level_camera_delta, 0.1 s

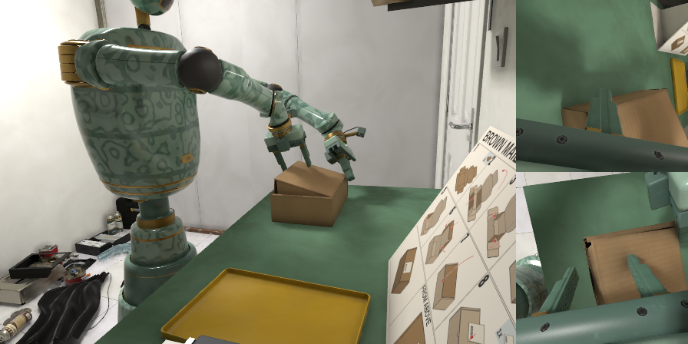R 102 237 1066, 33 90 28, 91 -22 -36, 68. L 258 274 1032, 14 65 -75, -59 -55 -59, 0. Base. Camera 349, -1 23 97, 100 6 0

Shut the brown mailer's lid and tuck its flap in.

R498516500502501504499 L500501500500500500500 B500500500
